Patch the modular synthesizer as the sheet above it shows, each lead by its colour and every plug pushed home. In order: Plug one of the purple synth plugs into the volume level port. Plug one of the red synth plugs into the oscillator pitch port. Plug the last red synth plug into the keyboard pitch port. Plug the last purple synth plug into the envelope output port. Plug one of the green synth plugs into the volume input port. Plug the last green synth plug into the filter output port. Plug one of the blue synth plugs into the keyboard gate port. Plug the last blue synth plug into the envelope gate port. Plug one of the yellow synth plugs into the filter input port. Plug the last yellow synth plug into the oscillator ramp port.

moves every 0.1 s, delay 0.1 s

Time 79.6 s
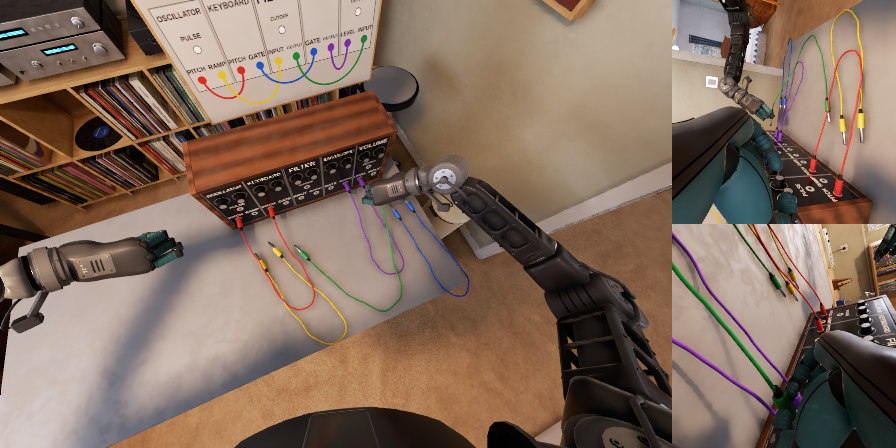C568 R528646333478582553408500461003t517533607i518558608m507545562r489543556e616612252 L411610283504574567400500505014t517473607i517433608m506457575r490460566e363565169 E495568

R506516521
R502511512
hold
hold
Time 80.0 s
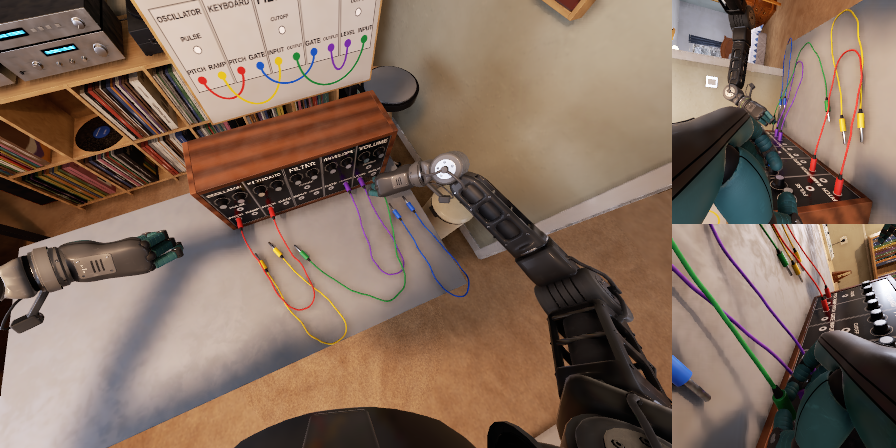C568 R532652341479582553407500463003t517533607i518558608m507545562r489543556e613613254 L411610283503574567400500505014t517473607i517433608m506457575r490460566e363565169 E495568

R500501500
hold
R500500503500499500500
R501499505501498500500
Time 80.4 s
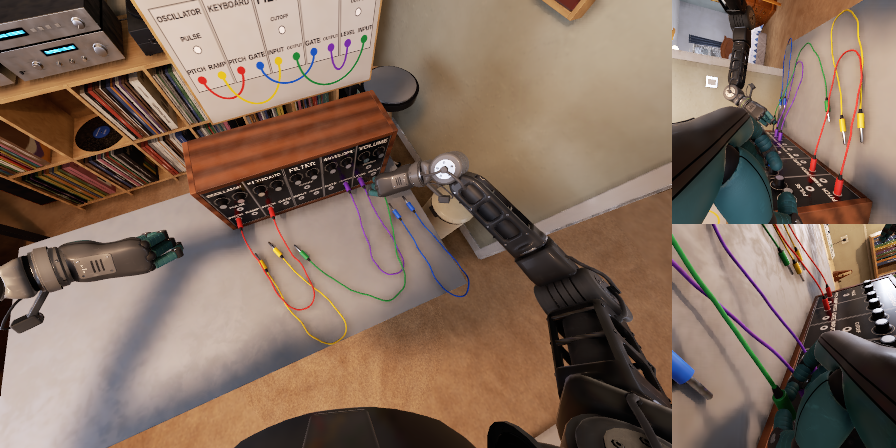C568 R532652341479582553407501463003t517533607i518558608m507545562r489543556e613613254 L411610283503574567400500505014t517473607i517433608m506457575r490460566e363565169 E495568

R500499506
R499500505500499500500
R499500504
R499500504
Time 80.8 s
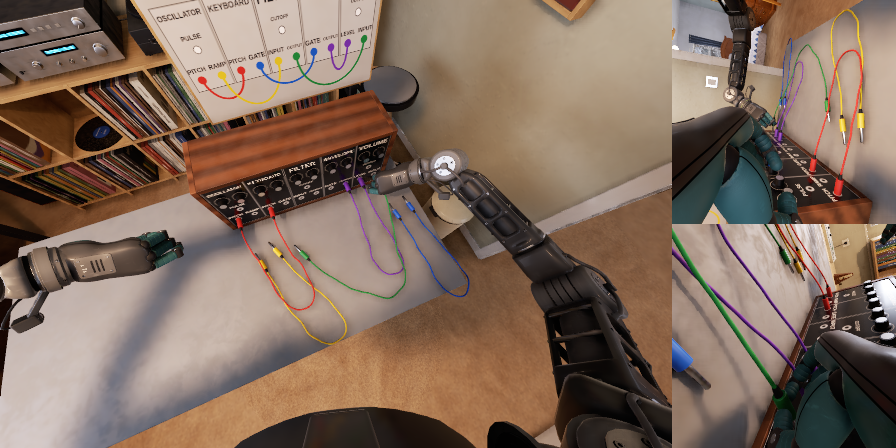C568 R532652343478582553408501461003t517533607i518558608m507545562r489543556e612613256 L411610283503574567400500505014t517473607i517433608m506457575r490460566e363565169 E495568

R498500505
R497500506
R497499507
R498499506
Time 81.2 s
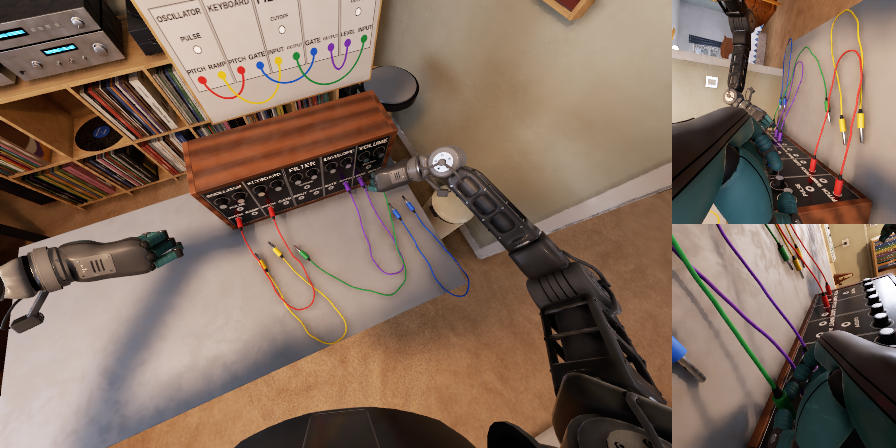C568 R532652345478582553408501461003t517533606i518558608m507545562r489543556e610613258 L411610283503574567400500505014t517473607i517433608m506457575r490460566e363565169 E495568

R499499504
Rt500506497i501493497
Rt501507496i502492496
Rt501508496i502491496
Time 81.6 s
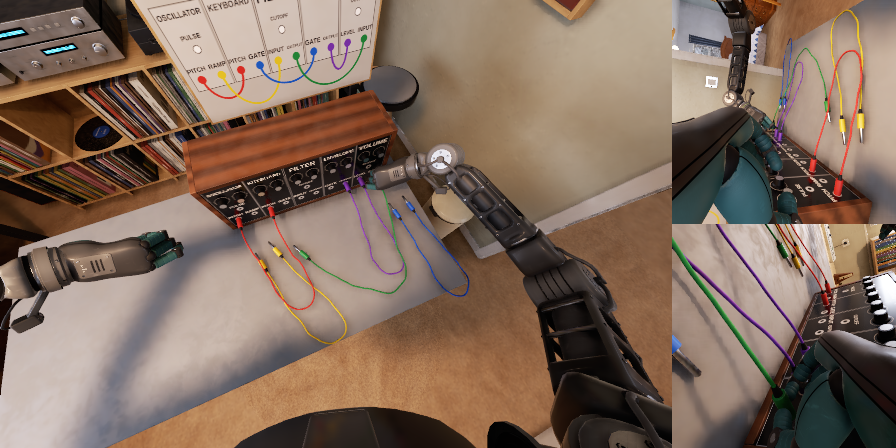C568 R531652347478582553408501461003t518533606i518558608m507545562r489543556e609613259 L411610283503574567400500505014t517473607i517433608m506457575r490460566e363565169 E495568

R500499502t501509496i502490495
Rt500508496i501492496
R500500501500503500500t500503499i500497499
R500501500500505500500t500499500i500501500
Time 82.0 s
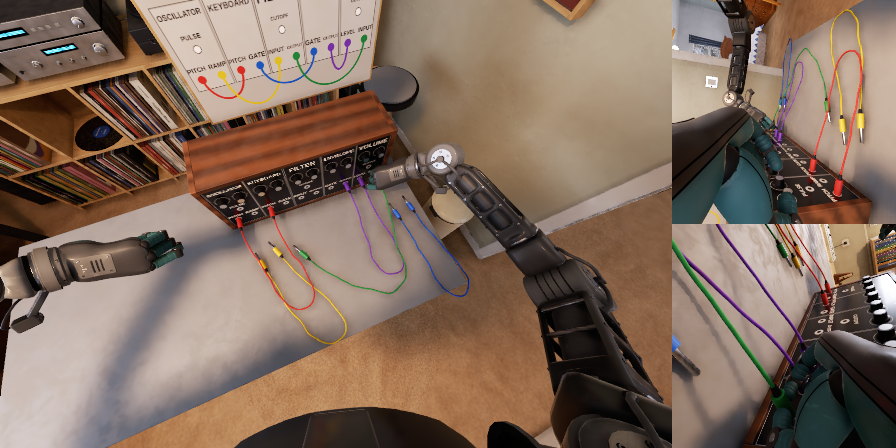C568 R531652347478582553408501461003t518533606i519558608m507545562r489543556e609613259 L411610283503574567400500505014t517473607i517433608m506457575r490460566e363565169 E495568

Rt500496500i500503500
R502500498t500495501i500504499
R505500491501500500500t500497500
R507501483t499505500i499495501m499499512r501497510
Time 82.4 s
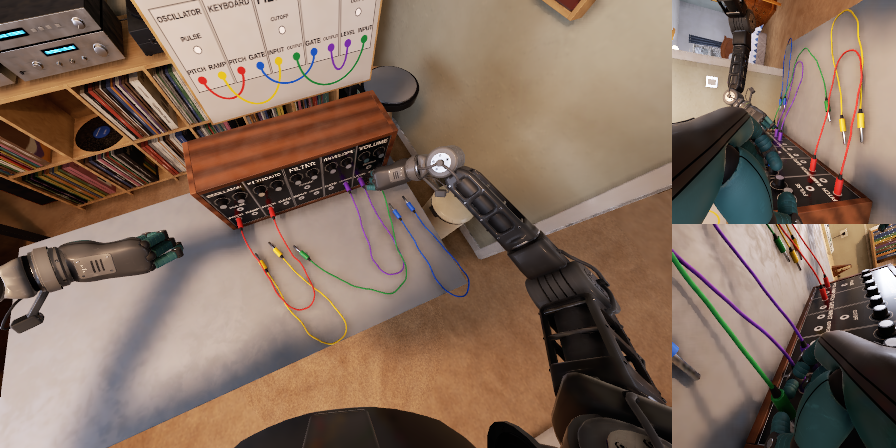C568 R532652346480582554406501465009t518529607i519561607m507545562r489543556e610613258 L411610283503574567400500505014t517473607i517433608m506457575r490460566e363565169 E495568

R506501485i499496501
R503500492i500495500
Rt500503499i500499499
R499500499t500502500
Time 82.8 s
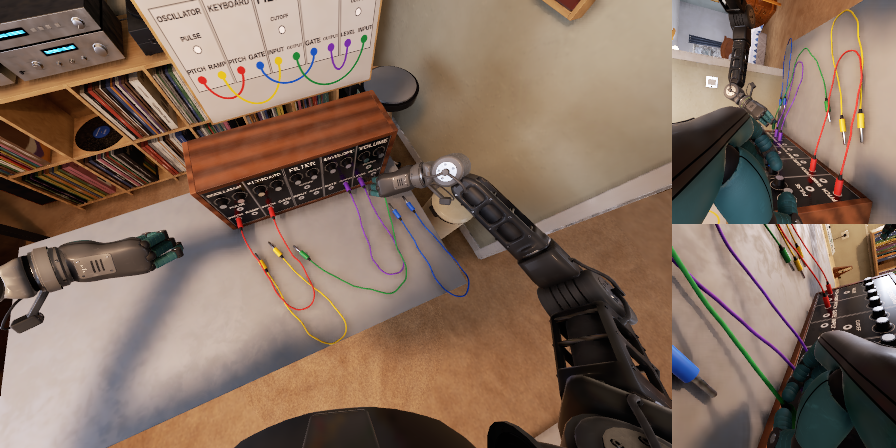C568 R534652341480581555406501465001t517535607i518557608m506543574r490540565e614613253 L411610283504574567400500505014t517473607i517433608m506457575r490460566e363565169 E495568

Rt500502500
R498500501t500503500
R497499505t500503500
R496498509t500503500
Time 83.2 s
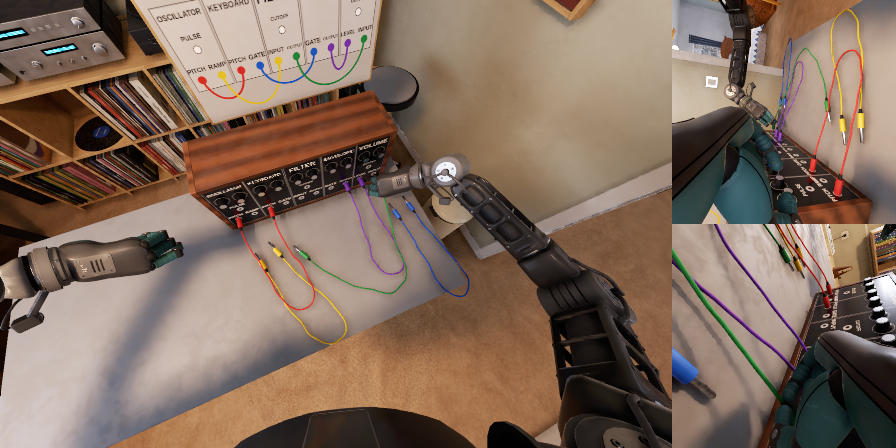C568 R533652341480581555407501464000t518538606i518558608m506544574r490540566e614613253 L411610283503574567400500505014t517473607i517433608m506457575r490460566e363565169 E495568

R495497513t499500499i500498499
R493497517t499504497i501494497m500500497r500501498
R493496518t499508495i501492496r500500497
R494494519i501493497m500500497r500500497
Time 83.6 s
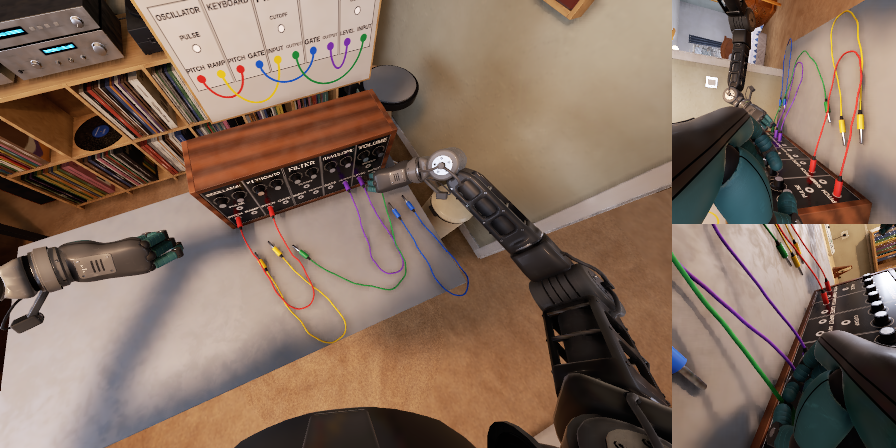C568 R532652345480582554407501464000t520537606i519557606m506544572r490540564e611613257 L411610283504574567400500505014t517473607i517433608m506457575r490460566e363565169 E495568

R495495514t499509495m500500497r500500497
R497495510i501493498m500500497r500500497
R498497506502501501500m500500497r500500497
R500500502
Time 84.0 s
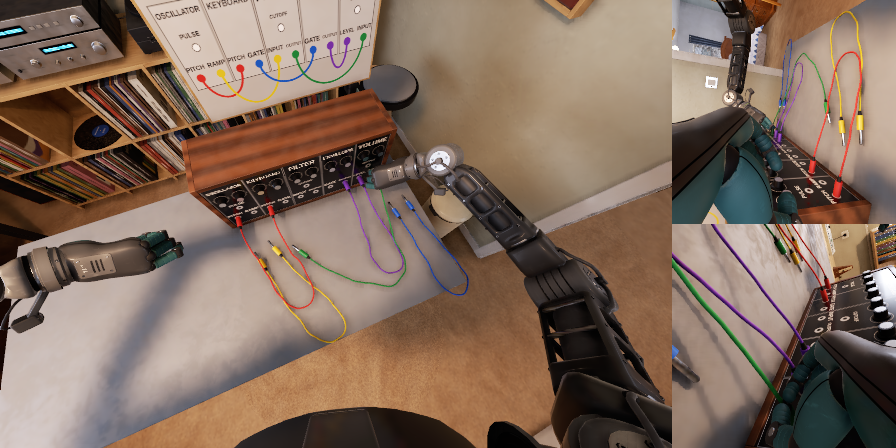C568 R531652346480582554407501464000t521537606i519556605m506544569r490540560e609613259 L411610283504574567400500505014t517473607i517433608m506457575r490460566e363565169 E495568

R501501499m500500497r500501497
R501502498
R502502498t498505497i500498499m501500500r500500501
R502501499t498497499i499505501m500500502r500499506
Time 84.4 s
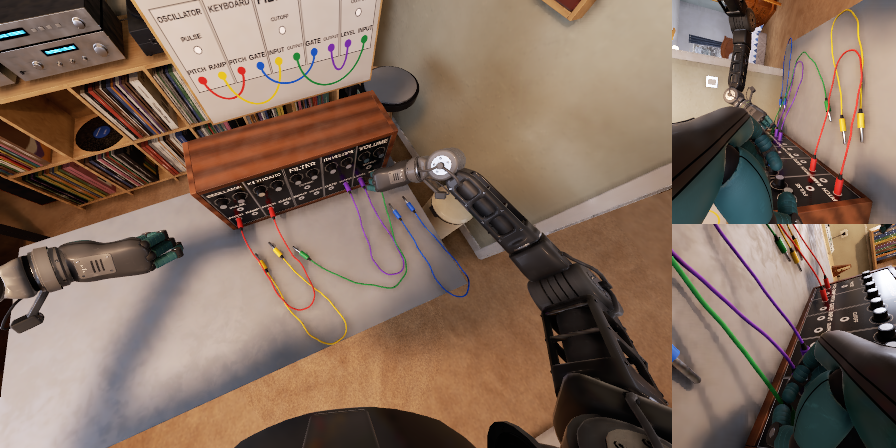C568 R531652345480581555406501465000t520536607i519556606m506544566r490541557e611613257 L411610283503574567400500505014t517473607i517433608m506457575r490460566e363565169 E495568

R502500500t498491500i498510501m500500508r500500507
Rt499489501i499511501r500500506
R501500500t499493501i499506501m500500505
R501500500
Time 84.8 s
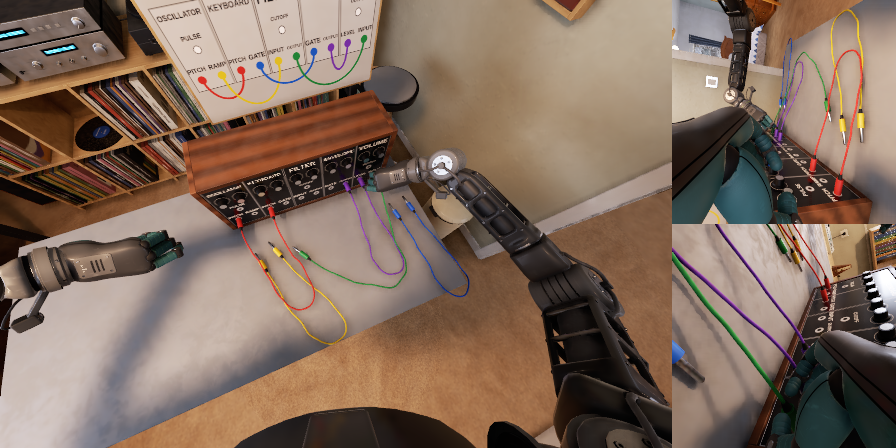C568 R532652345480581555406501465012t517528606i517566608m506544573r490540565e611613256 L411610283503574567400500505014t517473607i517433608m506457575r490460566e363565169 E495568

hold
hold
R502490494
R501481487500499500500
R492482478500496500500
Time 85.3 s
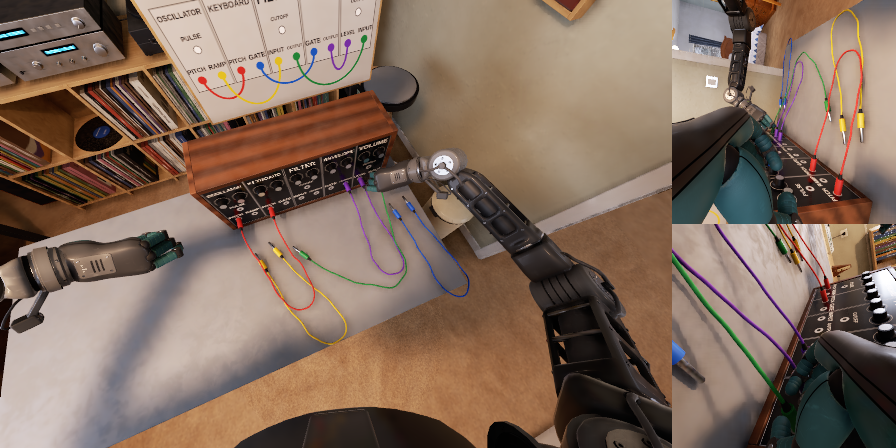C568 R532651344480581555406501465014t517527607i517567608m506544574r490540566e612613256 L411610283503574567400500505014t517473607i517433608m506457575r490460566e363565169 E495568

R479489473500492500500
R469496469500489500500
R465498467500487501500
R464499467500487501500
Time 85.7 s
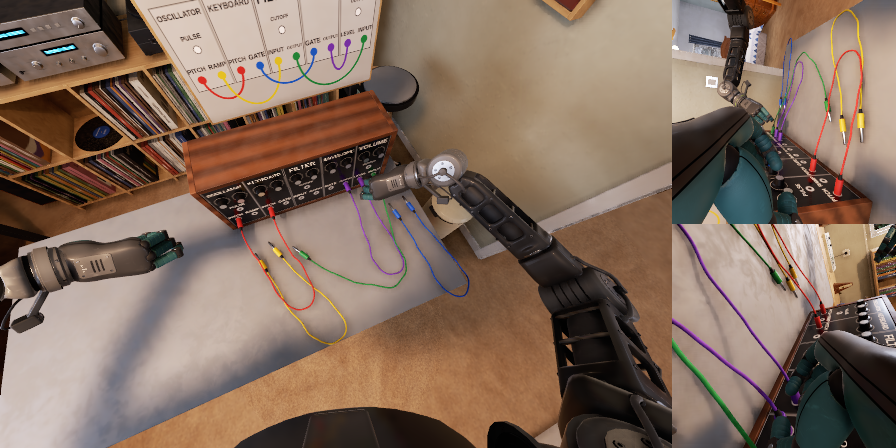C568 R525645334475581553410501456014t517527607i517567608m506544574r490540566e614612255 L411610283503574567400500505014t517473607i517433608m506457575r490460566e363565169 E495568

R464499467500487500500
R463499467500487500500
R463500467500487501500
R464500467500487501500
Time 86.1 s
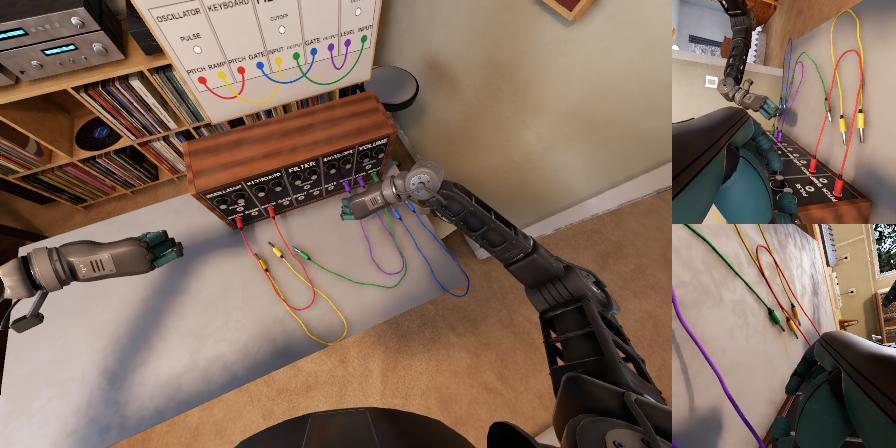C568 R509645319465581548420501439014t517527607i517567608m506544574r490540566e609615257 L411610283503574567400500505014t517473607i517433608m506457575r490460566e363565169 E495568

R464499467500487500500
R464499467500487500500
R463500468501487501500
R464502467501488501500
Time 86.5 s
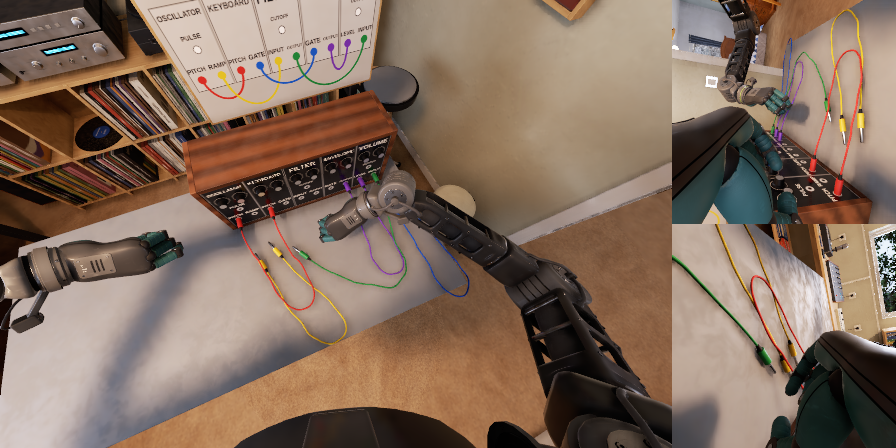C568 R493645305456580540433501425014t517527607i517567608m506544574r490540566e602618260 L411610283503574567400500505014t517473607i517433608m506457575r490460566e363565169 E495568

R465504468500490500500
R471509472500494500500
R478512479
R488509487
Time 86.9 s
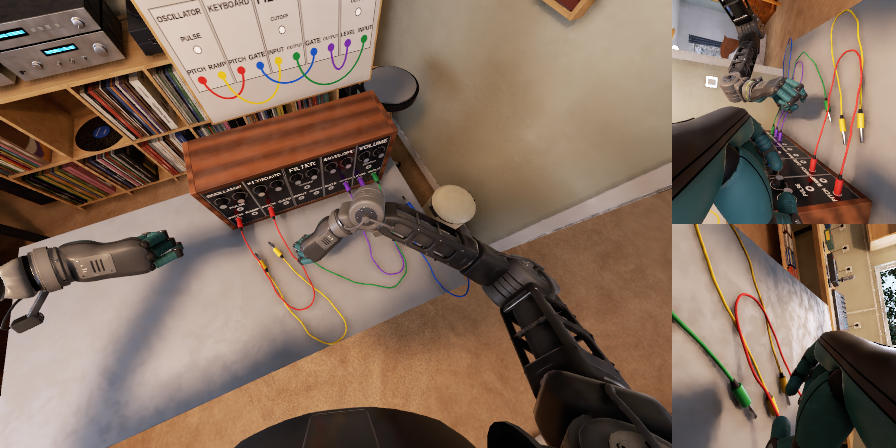C568 R478647292450580534445501417014t517527607i517567608m506544574r490540566e592622262 L411610283503574567400500505014t517473607i517433608m506457575r490460566e363565169 E495568

hold
hold
R501500501
hold
